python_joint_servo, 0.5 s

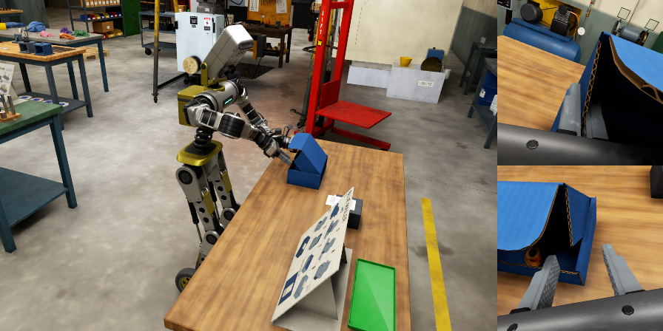R joints 102 37 -123 132 20 -65 99, 453 -81 132, 77 24 -59, 35 -94 7, 50. L joints 21 31 -54 112 -50 -65 87, 526 150 117, 99 13 -2, 13 -99 11, 2. Torso joints 447. Base. Camera 769 -1560 887, -29 84 -47, 94 35 4
right.servo_j([1.782, 0.653, -2.147, 2.307, 0.349, -1.140, 1.731])
right.gripper.move(0.050)
left.servo_j([0.367, 0.537, -0.943, 1.954, -0.869, -1.140, 1.517])
left.gripper.move(0.002)
torso.move(0.447)
base.move(0.000, 0.000, 0.000)

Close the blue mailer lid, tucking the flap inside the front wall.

right.servo_j([2.149, 0.671, -2.193, 2.084, 1.432, -0.775, 0.684])
left.servo_j([0.367, 0.535, -0.943, 1.954, -0.866, -1.141, 1.514])
left.gripper.move(0.000)
